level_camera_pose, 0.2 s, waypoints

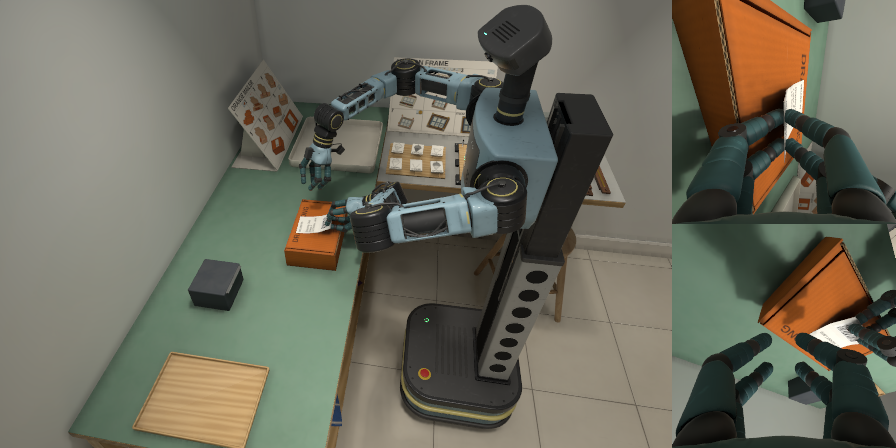R -102 867 1118, -28 94 -20, 58 0 -82, 24, tips 19 -20 131, 19 20 131, -19 20 131, -19 -20 131. L -45 930 1006, -83 54 14, -53 -84 9, 0, tips 19 7 130, 19 -5 130, -19 -4 131, -19 7 130. Base. Camera 1027, -2 68 73, 100 3 0
R474717530472594480558500418024t500500500i500500500m500500500r500500500 L489733502417554514447416509000t500500500i500500500m500500500r500500500 B500500500

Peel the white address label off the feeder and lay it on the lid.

R474717530472594480558500419024r500499500 Lt500491496i500514492m500514493r500485492
